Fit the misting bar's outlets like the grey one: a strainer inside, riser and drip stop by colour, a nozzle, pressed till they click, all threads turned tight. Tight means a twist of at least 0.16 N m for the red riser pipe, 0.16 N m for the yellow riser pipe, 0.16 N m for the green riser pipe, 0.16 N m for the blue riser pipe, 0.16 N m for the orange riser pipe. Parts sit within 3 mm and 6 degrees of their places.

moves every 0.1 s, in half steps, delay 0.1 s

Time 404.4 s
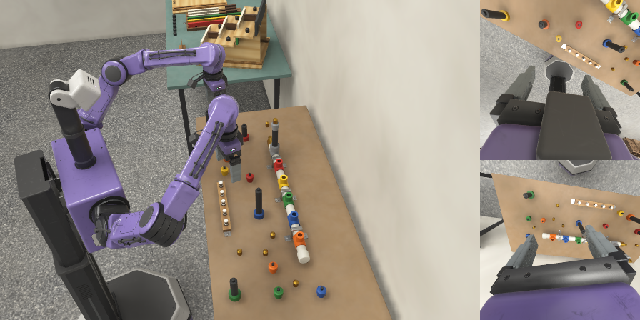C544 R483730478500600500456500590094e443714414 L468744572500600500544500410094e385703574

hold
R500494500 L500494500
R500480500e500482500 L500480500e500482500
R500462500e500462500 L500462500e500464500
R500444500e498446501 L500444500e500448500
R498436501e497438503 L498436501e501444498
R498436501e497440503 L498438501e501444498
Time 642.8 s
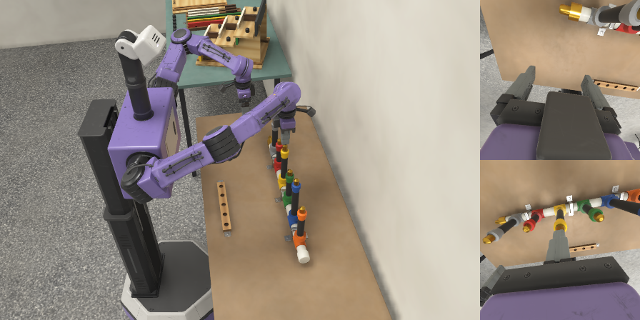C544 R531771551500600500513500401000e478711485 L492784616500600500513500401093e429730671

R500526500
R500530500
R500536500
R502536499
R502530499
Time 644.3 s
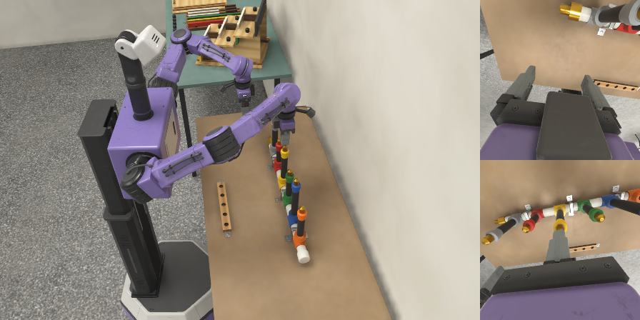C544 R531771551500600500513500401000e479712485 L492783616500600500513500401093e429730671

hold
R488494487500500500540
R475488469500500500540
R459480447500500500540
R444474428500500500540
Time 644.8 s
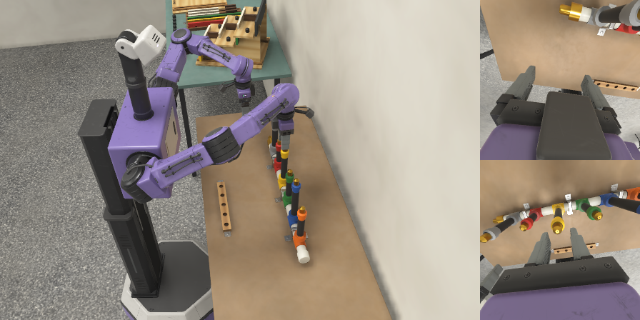C544 R529770548500600500513500401054e478711483 L493784616500600500513500401093e429730671

R432470413500500500536
R420464401
R414462394
R411462391
R411462391
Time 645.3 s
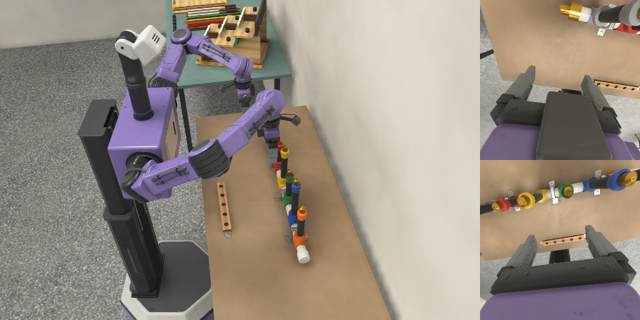C544 R515764530501600500514500401094e472704461 L492784616500600500513500401093e429730671

R411462391
R412462393
R415466398
R428484414
R445504432
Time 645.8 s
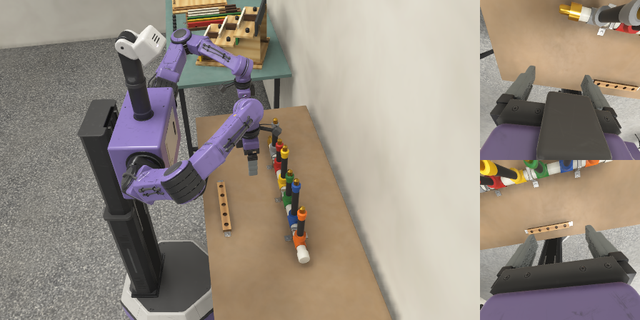C544 R497757509501600501513500401094e456701438 L492784616500600500513500401093e429730671

R466520457 L500500500
R484526477
R494520493
hold
hold
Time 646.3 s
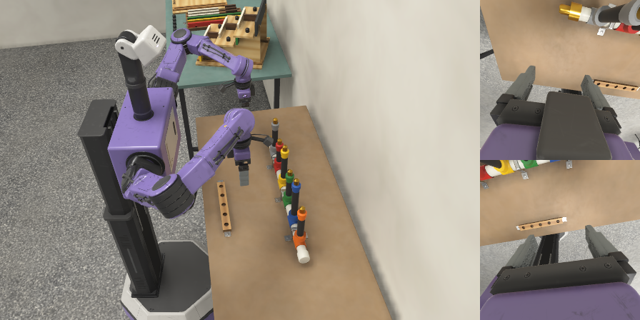C544 R492760502501600500513500401094e450705429 L492784616500600500513500401093e429730671

hold
hold
hold
hold
hold
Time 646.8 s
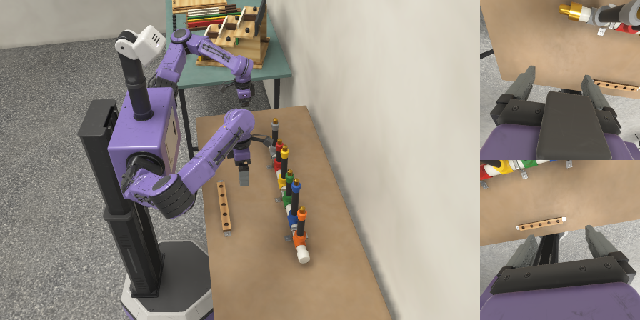C544 R492760502500600500514500401094e450705429 L492783616500600500513500401093e429730671

hold
hold
hold
hold
hold
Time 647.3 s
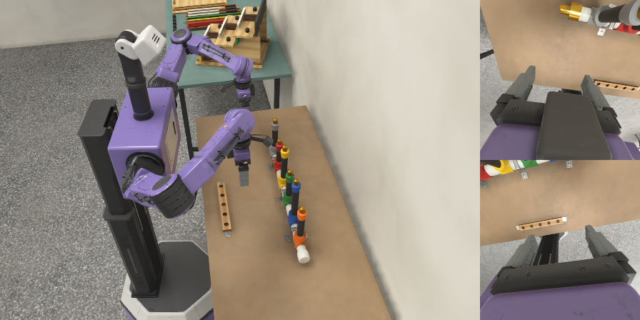C544 R492760502500600500514500401094e450705429 L492783616500600500513500401093e429730671

done
